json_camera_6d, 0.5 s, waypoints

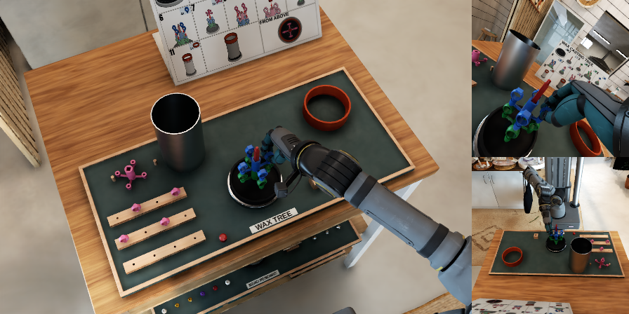R 68 -6 958, -28 33 90, -33 -92 23, 1, tips 13 32 104, 20 45 106, 5 46 105. Base. Camera 968, -1 -47 -88
{"arm": {"position": [0.068, -0.006, 0.958], "rotation": [-0.903, 0.236, -0.360, -0.331, -0.916, 0.229], "gripper": 0.001, "thumb": [0.013, 0.032, 0.104], "index": [0.020, 0.045, 0.106], "middle": [0.005, 0.046, 0.105]}, "base": [0.000, 0.000, 0.000]}

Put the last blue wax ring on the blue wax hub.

{"arm": {"position": [0.067, -0.006, 0.958], "rotation": [-0.899, 0.247, -0.361, -0.342, -0.912, 0.226], "gripper": 0.008, "thumb": [0.013, 0.028, 0.104], "index": [0.020, 0.049, 0.106], "middle": [0.005, 0.050, 0.105]}, "base": [0.000, 0.001, -0.001]}
